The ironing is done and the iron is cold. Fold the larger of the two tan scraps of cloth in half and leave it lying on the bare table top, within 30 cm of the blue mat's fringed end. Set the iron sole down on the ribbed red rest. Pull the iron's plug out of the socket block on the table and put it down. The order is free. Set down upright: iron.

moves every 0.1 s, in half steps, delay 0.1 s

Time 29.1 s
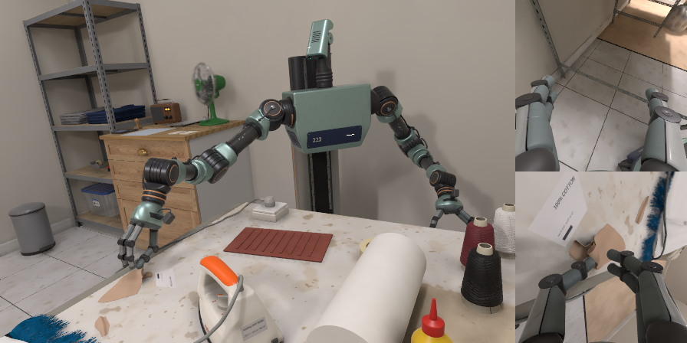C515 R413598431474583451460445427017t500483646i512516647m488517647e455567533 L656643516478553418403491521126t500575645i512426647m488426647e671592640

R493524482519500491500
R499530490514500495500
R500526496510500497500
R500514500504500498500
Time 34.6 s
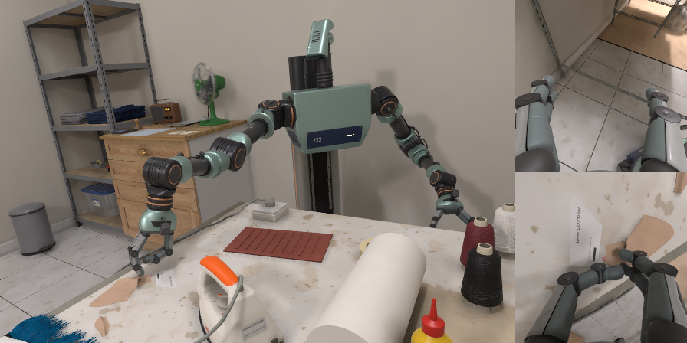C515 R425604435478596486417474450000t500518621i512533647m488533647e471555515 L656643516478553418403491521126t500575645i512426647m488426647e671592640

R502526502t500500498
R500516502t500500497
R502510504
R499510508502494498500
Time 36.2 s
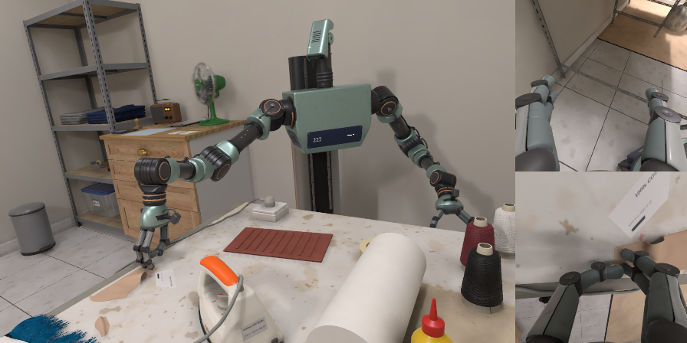C515 R421606454493599485461483410000t500518620i512535647m488535647e452566536 L656643516478553418403491521126t500575645i512426647m488426647e671592640

R502506554514480495500
R513506551514492495500
R523506548514500493500
R529506548514508493500t500500501
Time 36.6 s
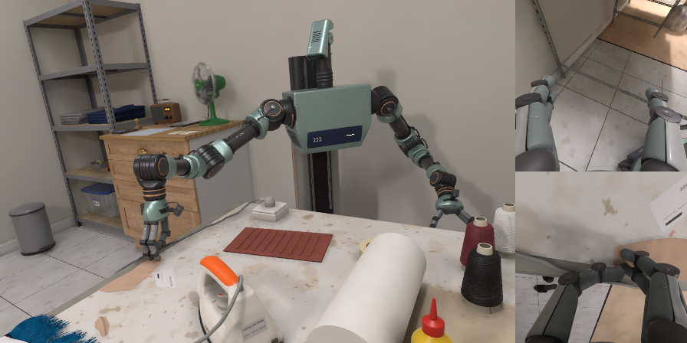C515 R422606464497600492471491405000t500518619i512536647m488535647e446565543 L656643516478553418403491521126t500575645i512426647m488426647e671592640

R531506546512512495500
R531508544508512497500t500500501
R531508542506512496500t500500501
R528504536504510498500t500500502
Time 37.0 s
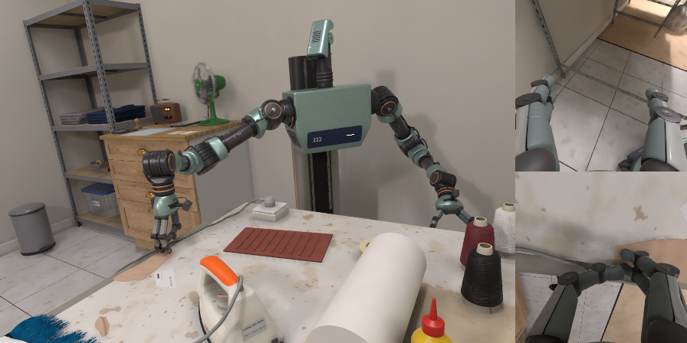C515 R428605472499600497463497407000t500518620i512535647m488535646e440562552 L656643516478553418403491521126t500575645i512426647m488426647e671592640

R524500528504506498500
R515484517
R505470508t500500498
R502476504500502498500t500500497
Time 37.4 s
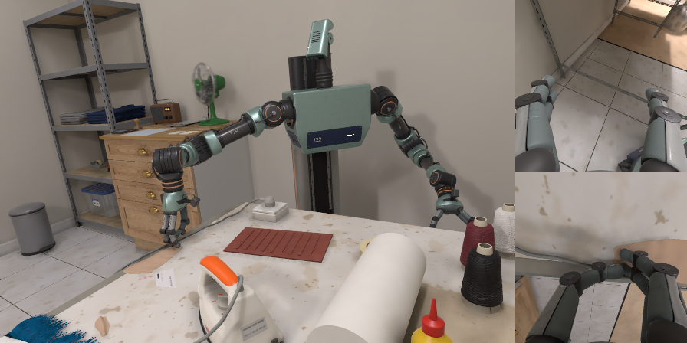C515 R432603477499600499460499408000t500518622i512534647m488533647e436556556 L656643516478553418403491521126t500575645i512426647m488426647e671592640

hold
hold
hold
R493496486496504502500t500488513i500488500m500488500
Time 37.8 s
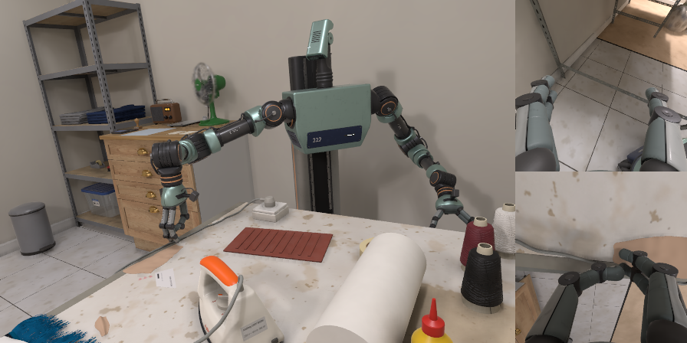C515 R432601477500600499459499409000t500518619i512533647m488533647e436555556 L656643516478553418403492521126t500575645i512426647m488426647e671592640

R484490469492508503500t500453527i500496500m500497500
R479486457490510505500t500454523i500502500m500502500
R475484452490512507500t500465512m500506500
R473484450490514507500t500484502
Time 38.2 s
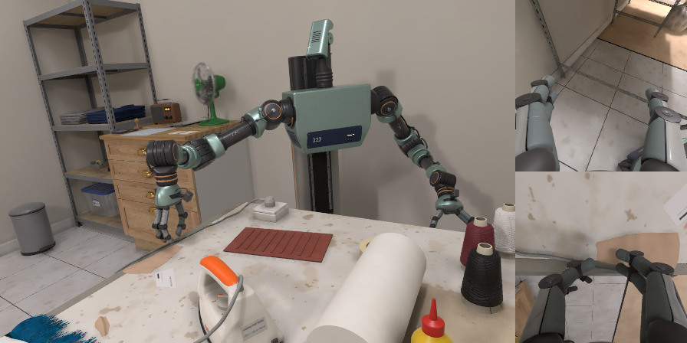C515 R428598468497600493453492412040t500474646i512531647m488531647e442562548 L656643516478553418403492521126t500575645i512426647m488426647e671592640

R473484450490514507500
R479486457490512507500t500496500
R484490467491508507500t500498500
R491494483494504504500
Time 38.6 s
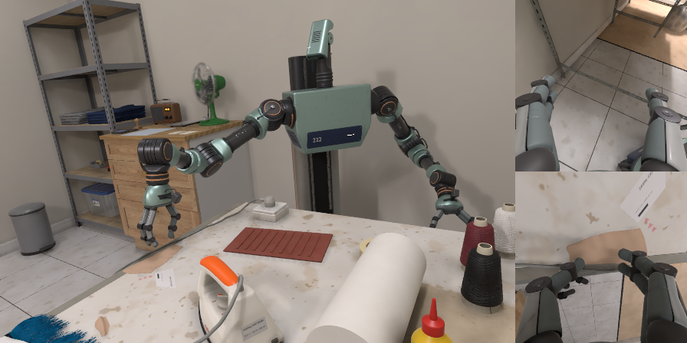C515 R423595458491599487446484417049t500466646i512533647m488533647e448564539 L656643516478553418403491521126t500575645i512426647m488426647e671592640

R496498496498502502500
hold
hold
R496510498504502496500
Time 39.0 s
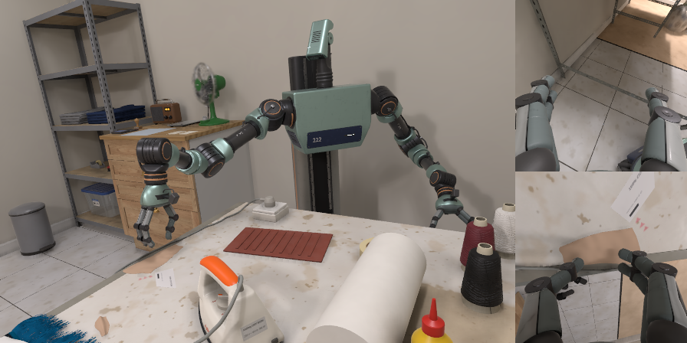C515 R422594458490599486445483418050t500466645i512533647m488533647e449563538 L656643516478553418403491521126t500575645i512426647m488426647e671592640

R494520496509502493500
R495530492513502491500
R493532490515504491500
R495530492513504491500
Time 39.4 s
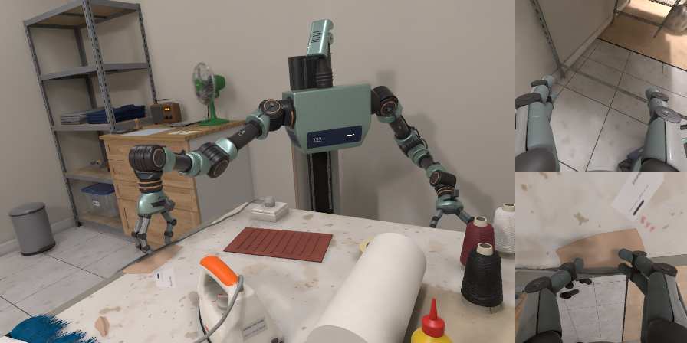C515 R421600456497600495442494418050t500466645i512533647m488533647e456561529 L656643516478553418403492521126t500575645i512426647m488426647e671592640

R498526496508502495500
R498524500506500498500
R500522500
R500512500500500500500
